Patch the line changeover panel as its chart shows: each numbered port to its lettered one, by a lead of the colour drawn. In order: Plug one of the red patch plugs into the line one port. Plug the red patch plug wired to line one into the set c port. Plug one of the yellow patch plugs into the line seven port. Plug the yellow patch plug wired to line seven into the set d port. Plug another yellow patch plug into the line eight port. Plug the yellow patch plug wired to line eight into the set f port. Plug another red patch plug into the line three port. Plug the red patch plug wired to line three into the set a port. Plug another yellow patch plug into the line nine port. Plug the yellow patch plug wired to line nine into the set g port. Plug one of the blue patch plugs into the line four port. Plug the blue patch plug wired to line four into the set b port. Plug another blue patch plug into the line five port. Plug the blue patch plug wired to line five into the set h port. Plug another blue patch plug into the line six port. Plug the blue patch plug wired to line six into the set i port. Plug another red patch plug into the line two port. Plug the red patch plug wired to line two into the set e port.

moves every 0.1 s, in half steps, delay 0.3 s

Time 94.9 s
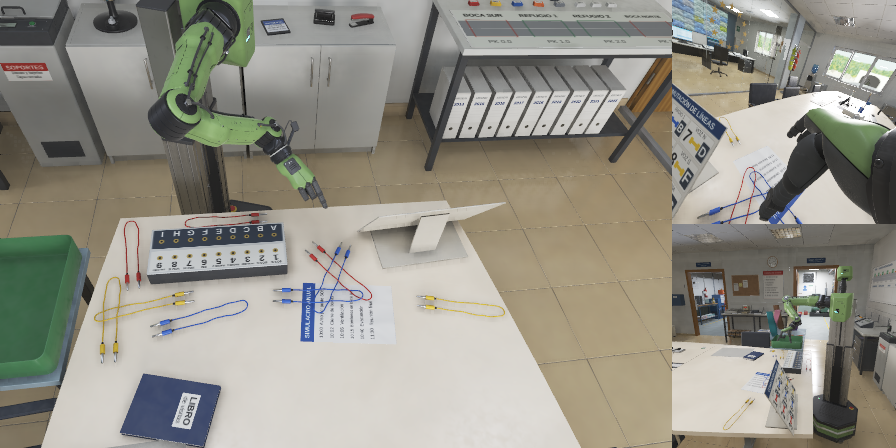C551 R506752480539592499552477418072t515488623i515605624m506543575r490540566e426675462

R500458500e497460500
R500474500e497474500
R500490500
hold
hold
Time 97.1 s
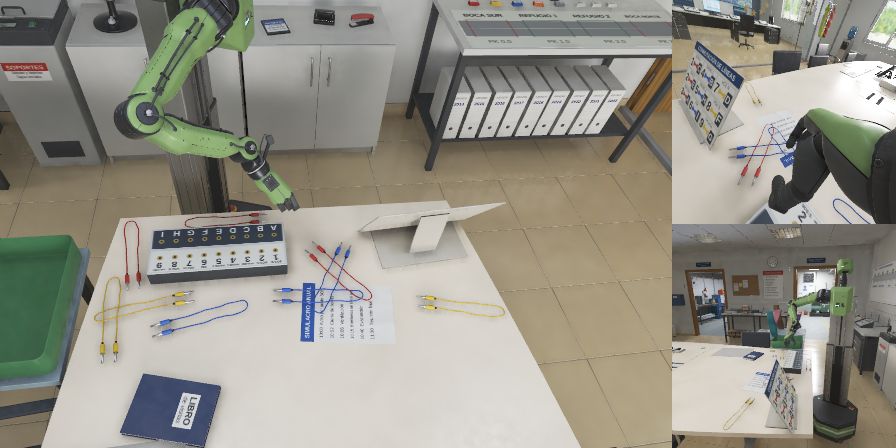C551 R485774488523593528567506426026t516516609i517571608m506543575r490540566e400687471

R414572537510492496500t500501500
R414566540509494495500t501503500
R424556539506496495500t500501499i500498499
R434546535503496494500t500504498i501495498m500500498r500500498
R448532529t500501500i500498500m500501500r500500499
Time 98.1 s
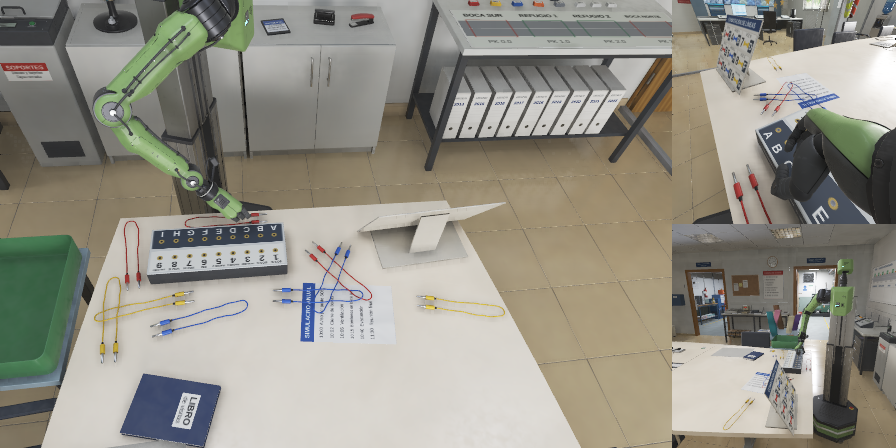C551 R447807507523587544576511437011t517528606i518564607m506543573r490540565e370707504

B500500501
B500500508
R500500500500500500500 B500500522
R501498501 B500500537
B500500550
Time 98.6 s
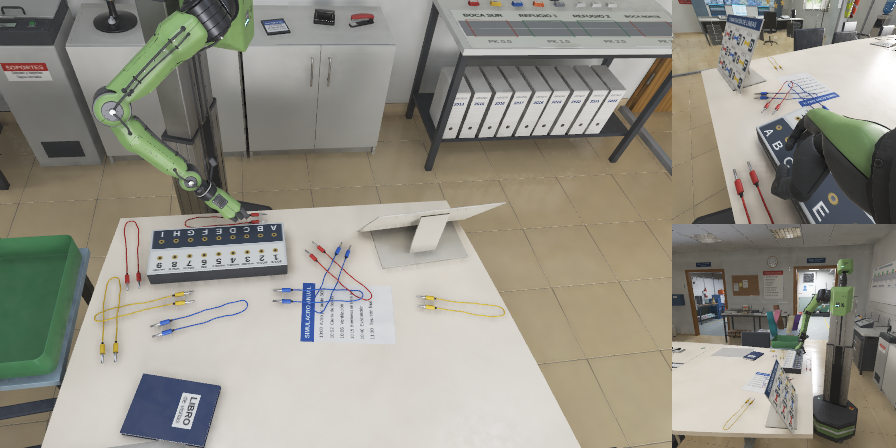C551 R446808507523587544577512437013t517528606i517567608m506543574r490540566e370707505

R503500500 B500500559
B500500567
B500500570
B500500571
B500500567
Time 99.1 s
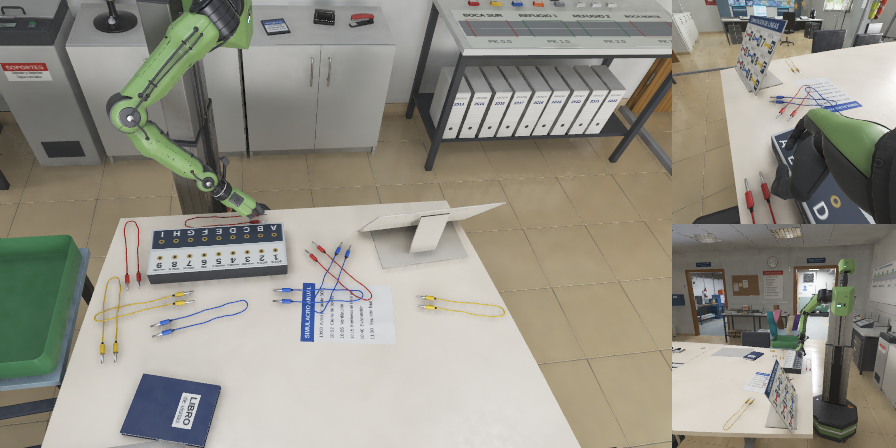C551 R458807512517587547585512449013t517528606i517567608m506543574r490540566e384707499

B500500561
B500500551
B500500539
B500500524
B501500510
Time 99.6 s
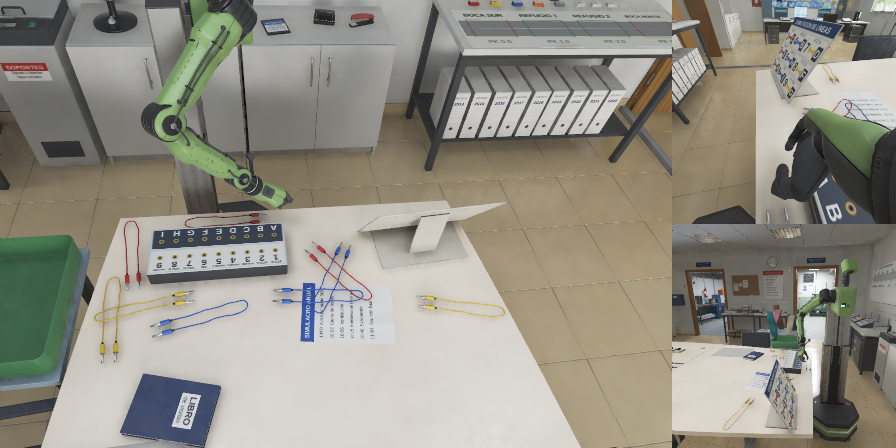C551 R477807525504587550595512472013t517528606i517567608m506543574r490540566e408707493

R499500499 B507500501
B519500499
B532500499
B544500500
B553500500
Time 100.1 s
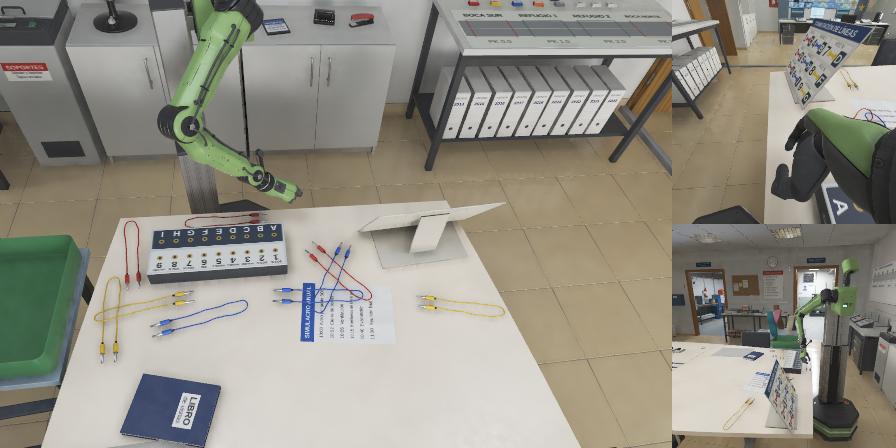C551 R483807530500587550597511480013t517528606i517567608m506543574r490540566e418707493

B559500500
B561500501
B560500501
B557500501
B549500500
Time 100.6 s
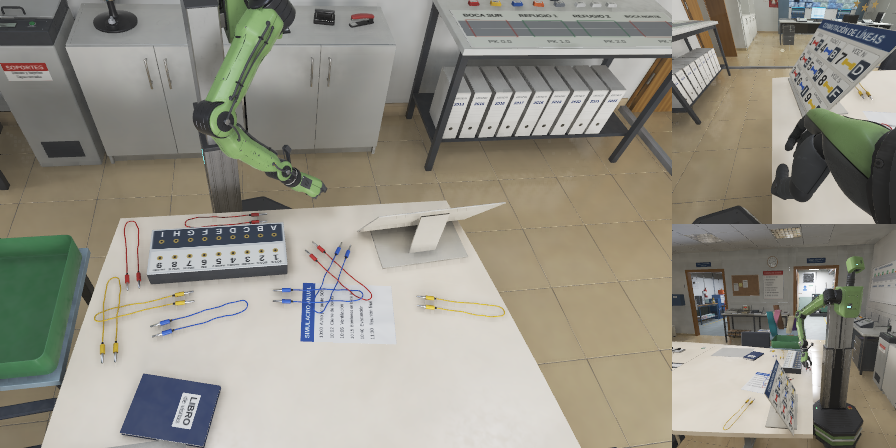C551 R507807539500587550597512480013t517527606i517567608m506543574r490540566e441707501

B539500500
B528500500
B515500500
B504500498
B499500492
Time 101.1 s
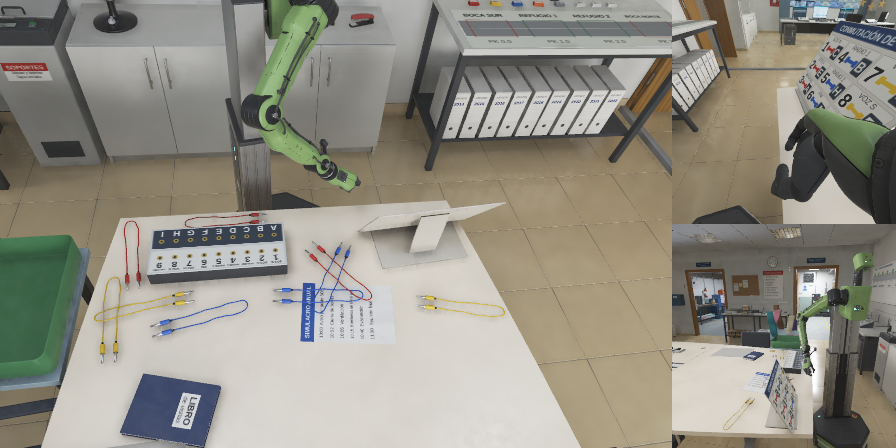C551 R535808548499587550597512480013t517527606i517567608m506543574r490540566e468707510

B499500482
B499500473
B500500466
B500500458
R497500500 B500500451
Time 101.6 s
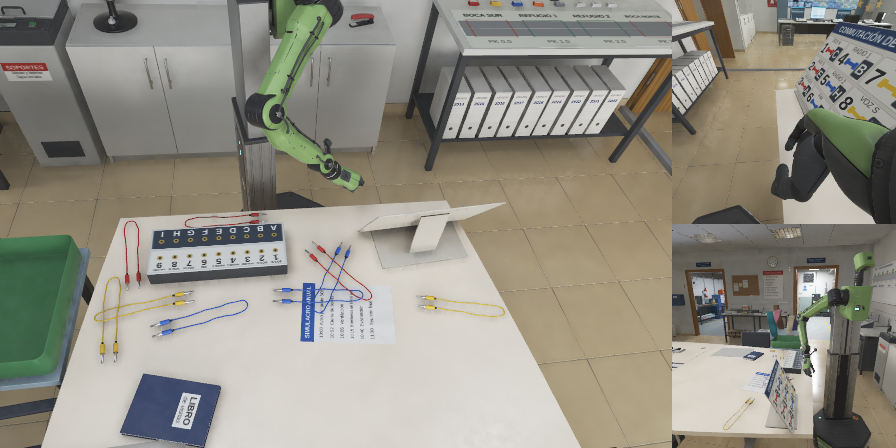C551 R536807548501587550597512478013t517527606i517567608m506543574r490540566e469707511

R497500500 B500500444
B500500438
B500500433
R500500500 B500500428
B500500425
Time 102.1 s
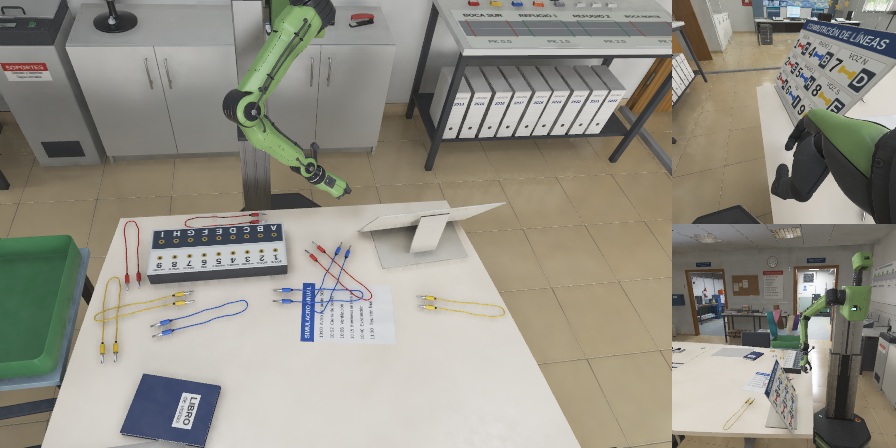C551 R524807538509587549592512462013t517527606i517567608m506543574r490540566e453707513

B500500422
B500500420
B500500418
B500500418
B500500419
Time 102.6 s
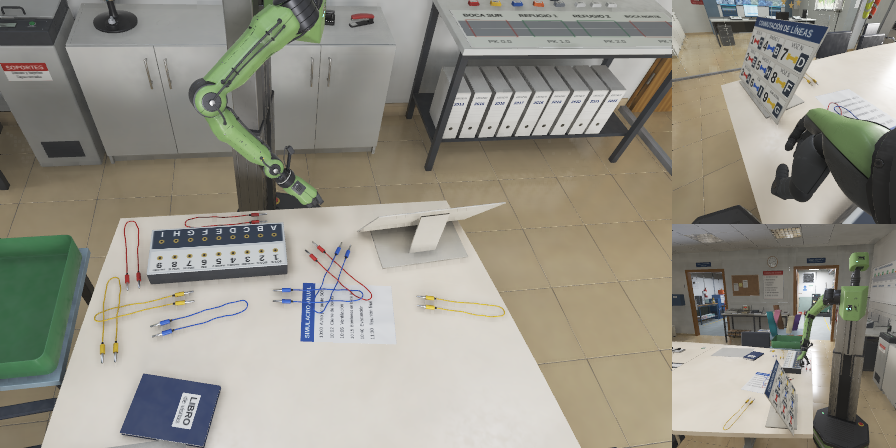C551 R502808527522587545578512438013t517527606i517567608m506543574r490540566e427707523

B500500420
B500500423
B500500427
B500500431
B500500436
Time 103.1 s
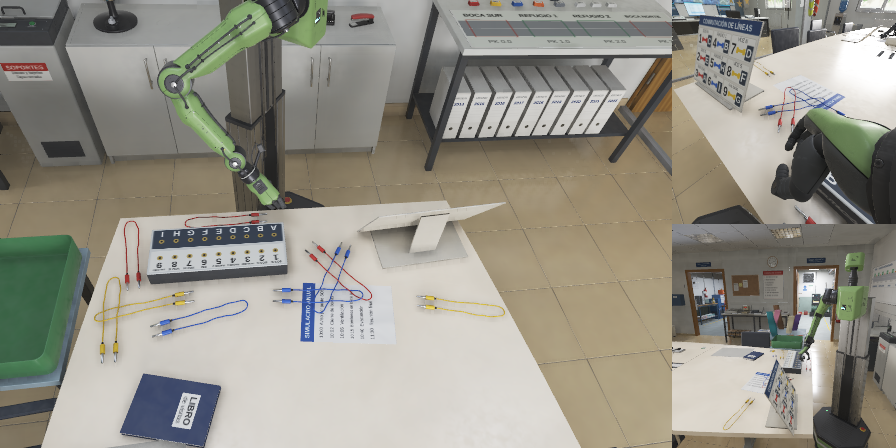C551 R475808522535587536555512417013t517527606i517567608m506543574r490540566e402707541

B500500442
B500500448
B500500455
B500500463
B500500472
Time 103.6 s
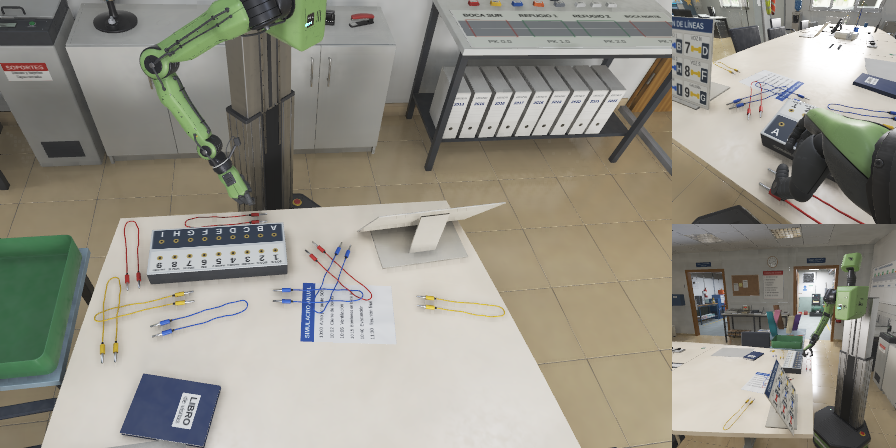C551 R453808524543587526532512406013t517527606i517567608m506543574r490540566e387707562

R503500500 B500500480
B500500488
hold
hold
R499522499497502500500 B500500500
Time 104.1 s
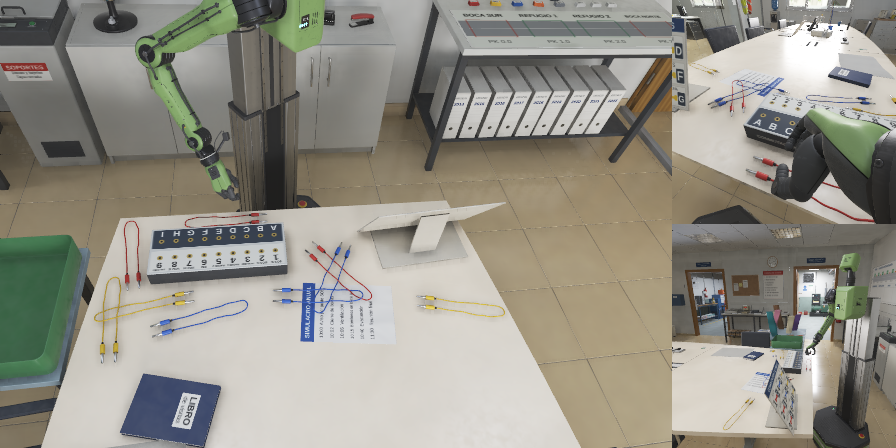C551 R442808528546587520520512403013t517527606i517567608m506543574r490540566e381707573

R494546500492506500500
R494566503490508498500
R496574507490508501500
R498566510491504503500
R500548508494502503500
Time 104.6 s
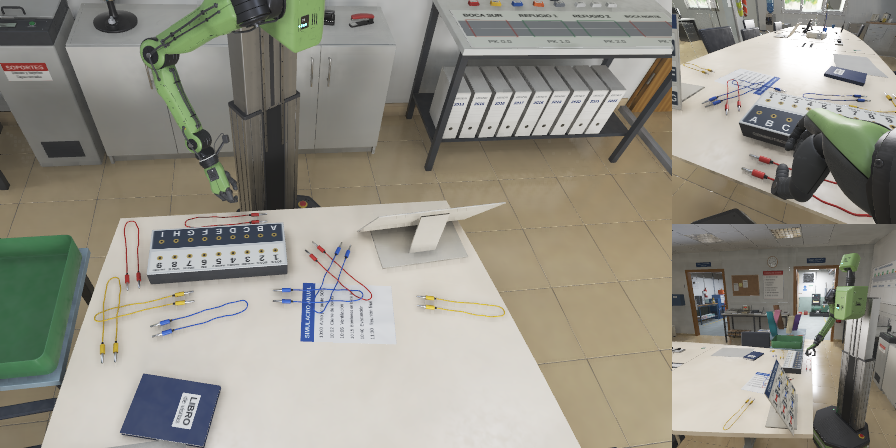C551 R440813528547587516517509402013t517527606i517567608m506543574r490540566e384711577

R501526504
hold
hold
hold
R507514499499500501500
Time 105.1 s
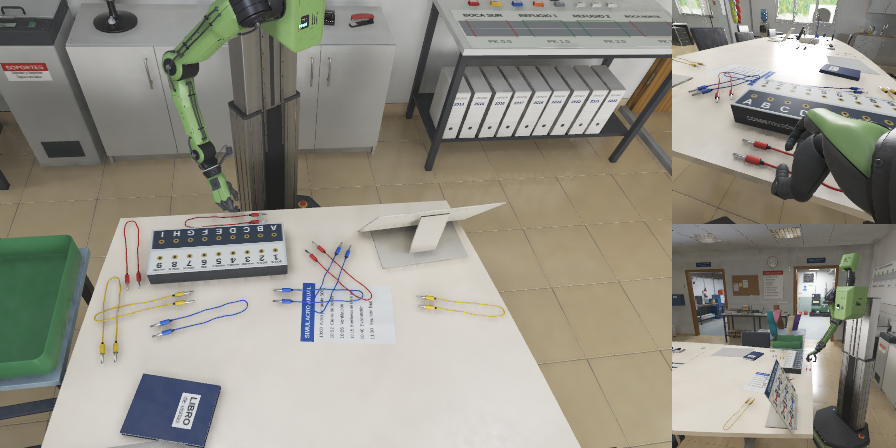C551 R440827529547588508513502401013t517527606i517567608m506543574r490540566e395723582

R516528496497502503500
R521536494496502504500
R524540494
R524538497497502503500
R521530499
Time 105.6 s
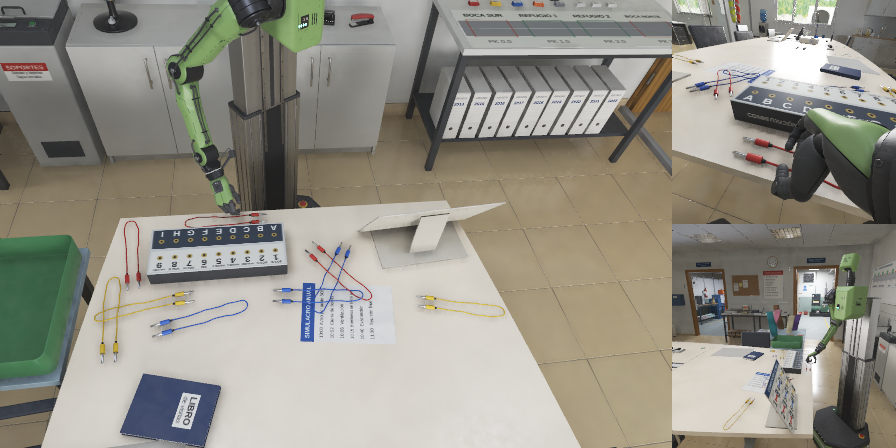C551 R442831529546589506512501401013t517527606i517567608m506543574r490540566e399726582

R520520501499500501500
R521512502
R523504504
R523500504
R523500504
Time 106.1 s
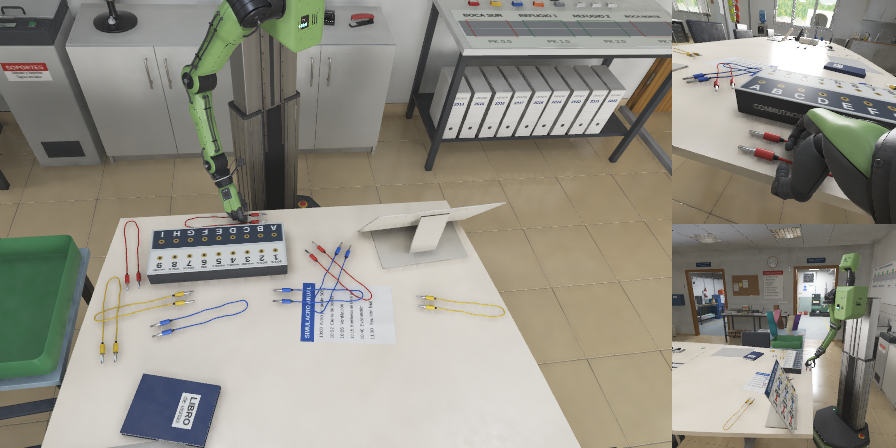C551 R448839528544590504511499401013t517527606i517567608m506543574r490540566e408734581

R520502503
R514508503
R506512503
R501510501
hold
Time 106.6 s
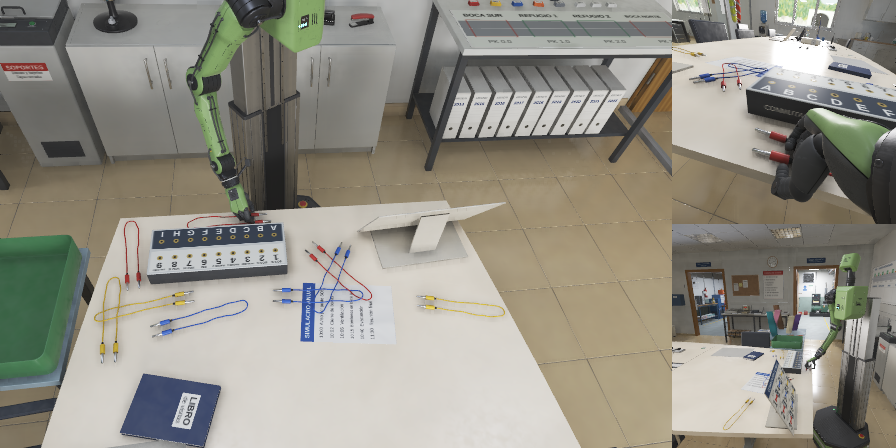C551 R454840529544590504511499401013t517527606i517567608m506543574r490540566e412735583

hold
hold
Rt500504501i501496501
hold
R501504501i501495500
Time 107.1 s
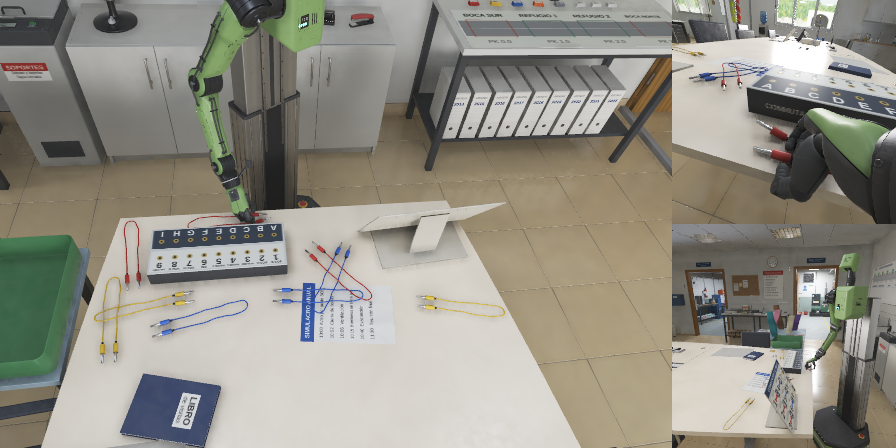C551 R454841529544590504511499401012t518528606i517567607m506543574r490540566e413736582

Rt499503500i500495500
Ri500495500
Rt499502500i500495500
Rt500502501i501495500
Rt500503501i501495500
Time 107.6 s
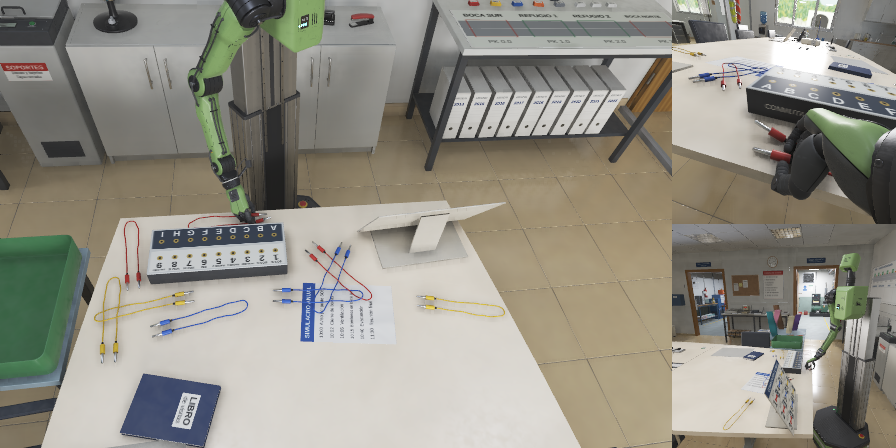C551 R454841528544590504511498401006t518532606i518563608m506543574r490540566e413736582

Rt500503500i501494499
Rt500500499i500497498
Rt500503498i501495497m500500497r500500498
Rt500504498i501494497r500500497
Rm500500497
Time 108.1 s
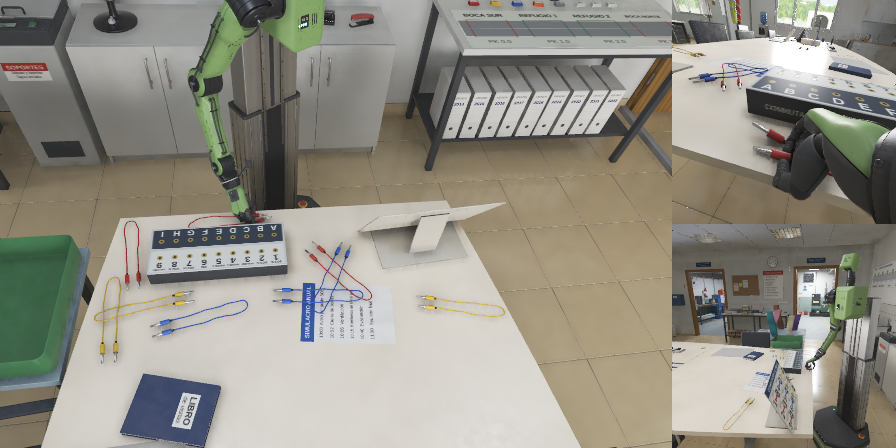C551 R454841528544590504511498401002t518534607i519559609m506543574r490540566e413736582

Ri500495498m500500497r500500497
R500502506m500500497r500500497
hold
Rm500500497r500501497
hold
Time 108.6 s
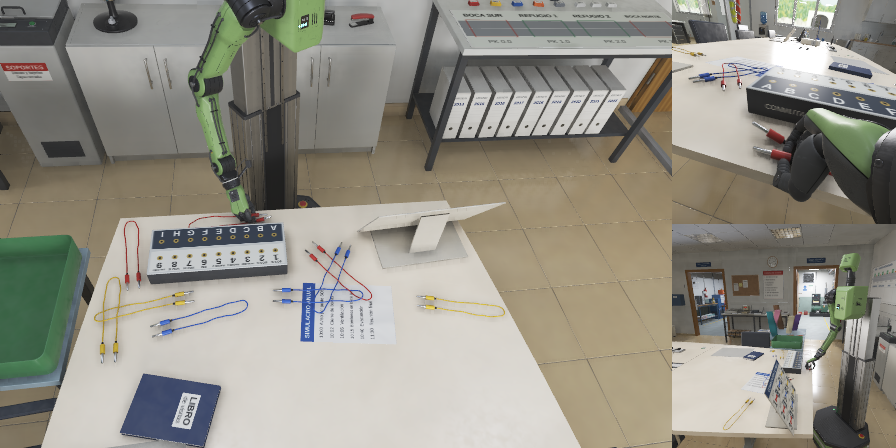C551 R454841528544590504511498401002t518534606i519559607m506543570r490540562e413736582

Rm500500497r500501497
hold
Rm500500497r500501498
R500500506t500506497i501493497m500501498
R498492504t501512493i502487493m500501500r500501500
R497480503t502519489i504481488
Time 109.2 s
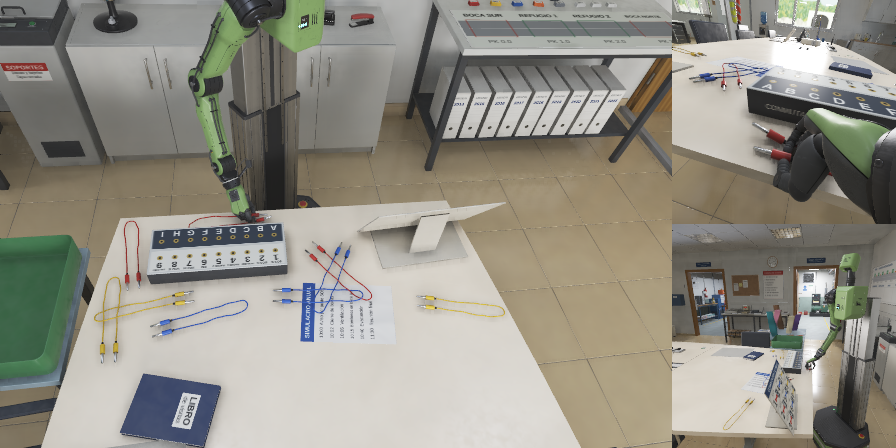C551 R454841528544590504511498401002t518534606i518559607m506543565r490542557e413736582

R497466500501498499500t502520488i504481487m500501500
R490456495500498497500i504481488r500500499
R475454485496498490500t503520488m500500499
R461456476493496484500m500500499
R449454469491494481500i504481487
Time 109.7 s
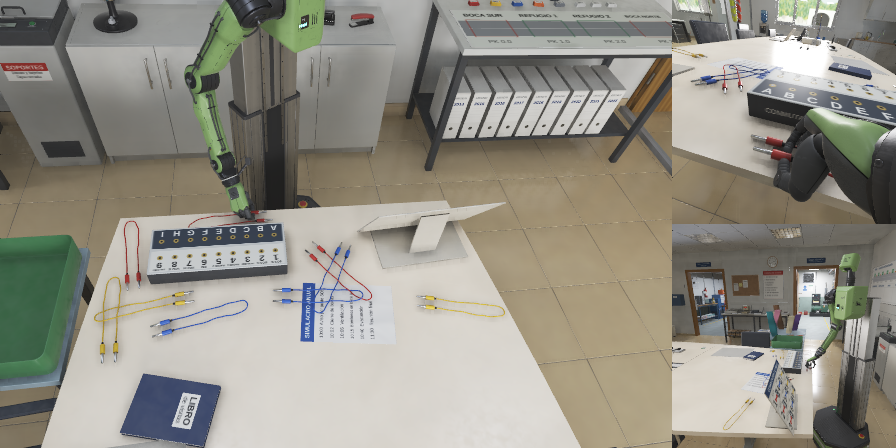C551 R454837529544590505512499401001t518535606i519557607m506545564r490543557e409734584

R443448466491492476500
R439438464492490474500
R439430461495486472500
R439418461498482469500
R440408460500480467500
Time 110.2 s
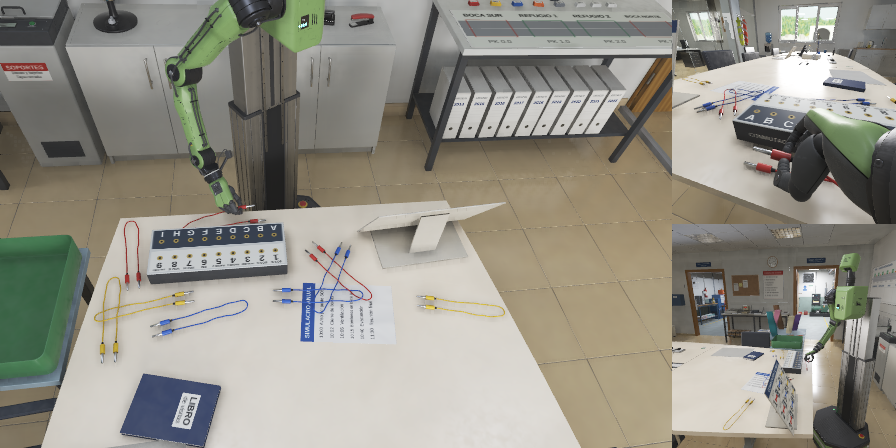C551 R443824522557582502516491402001t518535606i519557608m506545563r490543556e397725578

R445400459504476469500
R453394459507474469500
R462390459508472471500
R469388458511470473500
R477386458513468476500
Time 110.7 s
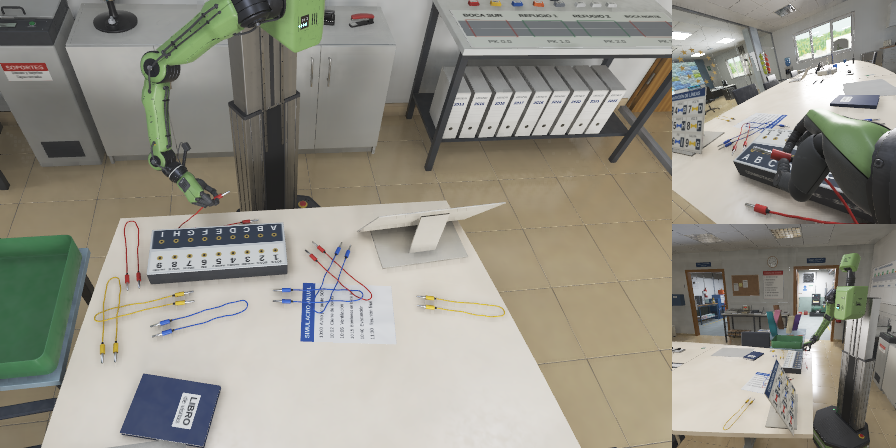C551 R427800511576564513529484406001t518535606i519557608m506545563r490543556e385713562

R486384459515468478500
R493384457515468478500
R503382456516466479500
R511382456515466483500
R517384457513466485500
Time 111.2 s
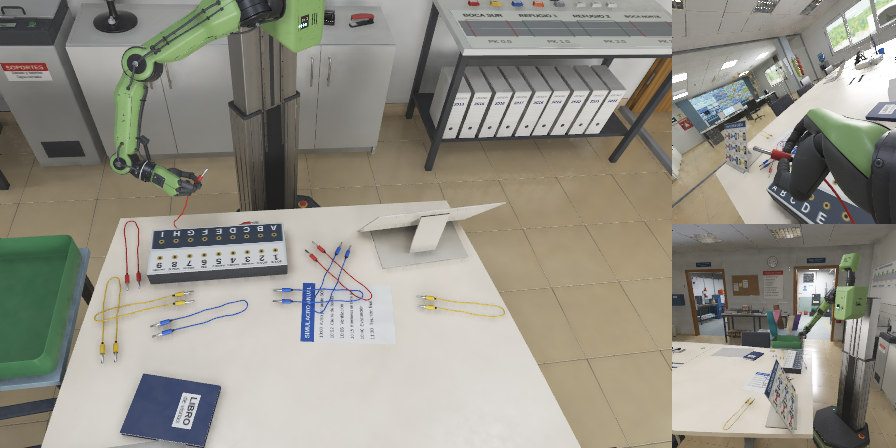C551 R419768501580542542552485416001t518535606i519557608m506545563r490543556e381699542

R524386458513466488500
R530388461510466490500
R532396464507468493500
R532404470506472495500
R531414474506476497500
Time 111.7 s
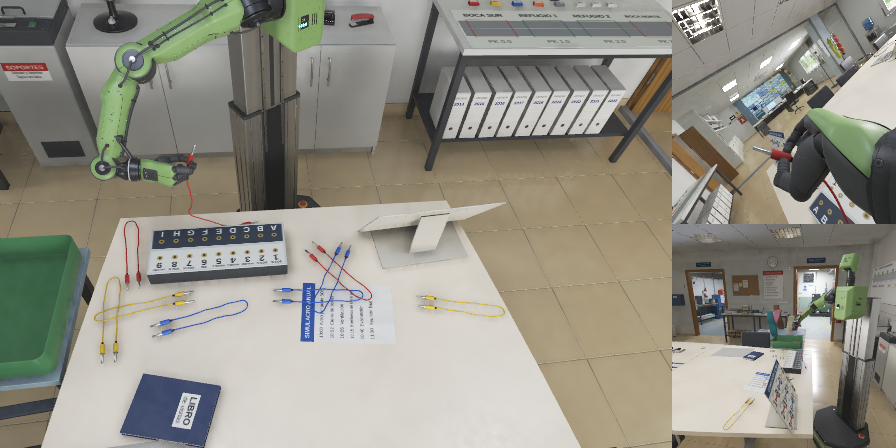C551 R421736490566523571575486435001t518535606i519557608m506545563r490543556e385686524

R529422478504478499500
R525428482503480500500
R523436487501484501500
R520446489500486503500
R517452492500488503500
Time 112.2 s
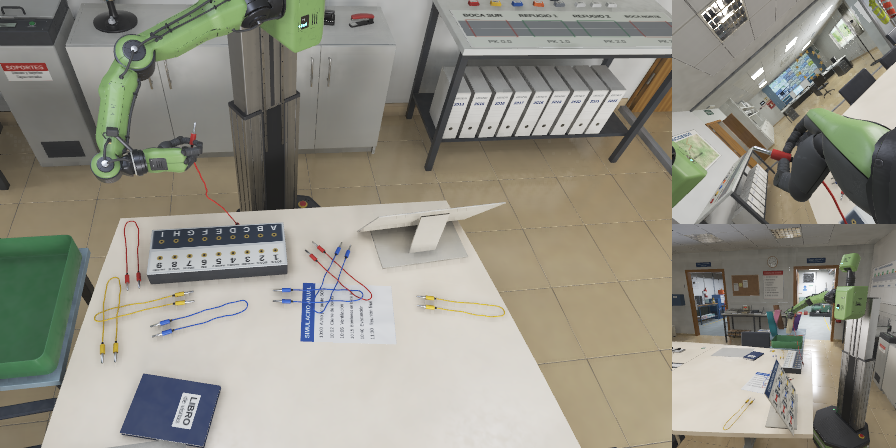C551 R428711483546517587589487456001t518535606i519557608m506545563r490543556e391674513

R514460495500490503500
R510470496500494500500
R506484497500496500500
hold
hold
